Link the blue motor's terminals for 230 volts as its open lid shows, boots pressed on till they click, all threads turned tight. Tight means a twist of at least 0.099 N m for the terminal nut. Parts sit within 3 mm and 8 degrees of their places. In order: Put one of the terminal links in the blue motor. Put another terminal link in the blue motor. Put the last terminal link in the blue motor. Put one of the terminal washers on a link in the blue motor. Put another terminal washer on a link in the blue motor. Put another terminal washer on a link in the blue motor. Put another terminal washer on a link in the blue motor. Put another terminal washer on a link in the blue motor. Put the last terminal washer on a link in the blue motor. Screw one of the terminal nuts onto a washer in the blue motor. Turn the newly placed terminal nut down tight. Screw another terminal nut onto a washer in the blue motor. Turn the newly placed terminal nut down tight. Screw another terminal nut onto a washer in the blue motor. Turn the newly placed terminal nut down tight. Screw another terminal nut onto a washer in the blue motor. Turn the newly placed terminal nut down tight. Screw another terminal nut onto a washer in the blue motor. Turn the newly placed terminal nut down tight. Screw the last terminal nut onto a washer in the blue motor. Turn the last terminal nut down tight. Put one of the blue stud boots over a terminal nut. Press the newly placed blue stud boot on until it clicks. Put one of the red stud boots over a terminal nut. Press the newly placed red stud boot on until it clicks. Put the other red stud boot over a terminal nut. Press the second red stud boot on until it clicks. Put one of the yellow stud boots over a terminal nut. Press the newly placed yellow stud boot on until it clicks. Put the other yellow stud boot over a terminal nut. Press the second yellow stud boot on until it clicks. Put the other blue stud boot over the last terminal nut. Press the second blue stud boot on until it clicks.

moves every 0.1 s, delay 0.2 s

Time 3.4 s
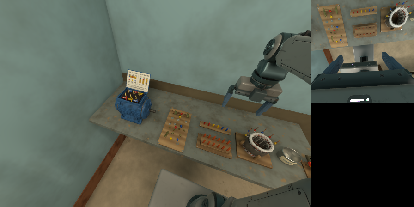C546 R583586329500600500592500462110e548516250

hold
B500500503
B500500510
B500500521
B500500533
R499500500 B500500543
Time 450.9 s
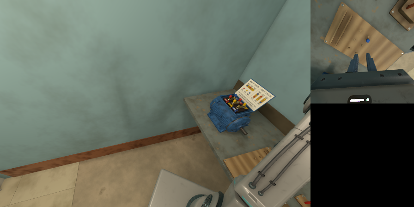C546 R651663303500600501438501422021e594539290

R501528490500508500500
R501519496500505500500
R500509499
R500503500
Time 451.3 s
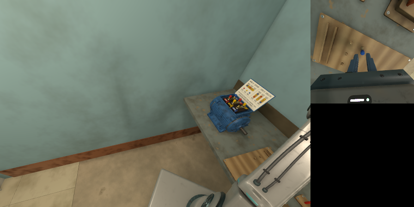C546 R652675298500600500429500430021e602545291

hold
hold
R500506501
R499512501
R499514500499500500500
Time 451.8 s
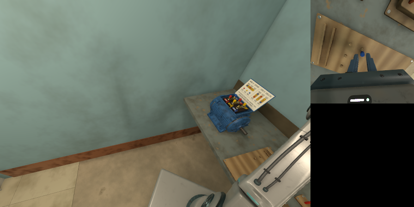C546 R652677298500600501429501430021e603546292

R500511500
R500506500
hold
R500500500
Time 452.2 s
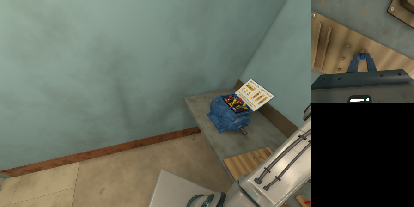C546 R652682298500600500429500430021e605549293

R500500500500500500479
hold
hold
hold
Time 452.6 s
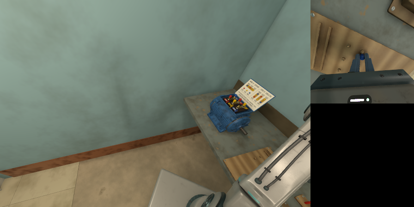C546 R652682298500600500429500430013e605549293

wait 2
R500492501
R499483503
R497471509
R495463515
R493457524500499500500
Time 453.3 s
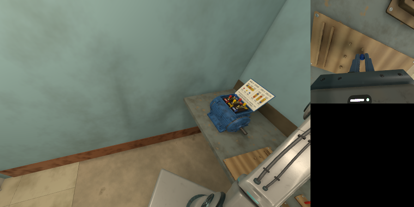C546 R651675300500600500429500430013e601545293

R491455530500498500500
R489456536500496500500
R488458538500494500500
R488460540500492500500
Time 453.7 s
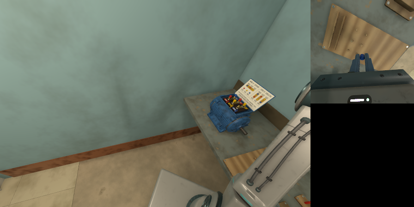C546 R647657311500600500431500428013e588537294

R487462542500491500500
R486465544500490500500
R486466545500489500500
R486468546500488500500
